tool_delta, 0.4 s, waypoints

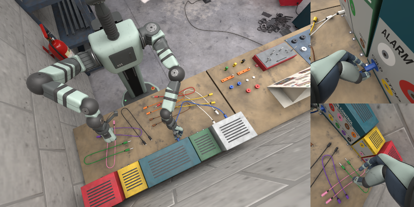R -291 785 128, -18 92 33, 33 38 -87, 12, tips 13 22 105, 13 56 105, 5 37 62, -8 34 56. L 71 1025 125, -11 71 -69, -81 -46 -35, 7, tips 12 -27 104, 13 -56 105, 6 -36 60, -8 -33 54. Base. Camera 1092, -7 93 35, 100 8 0

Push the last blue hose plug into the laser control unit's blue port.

R531536555481544540499t500500500i500500500m500500500r500499500 L496502484498501500506t501506500i500499499m500500502r500500501 B500500500
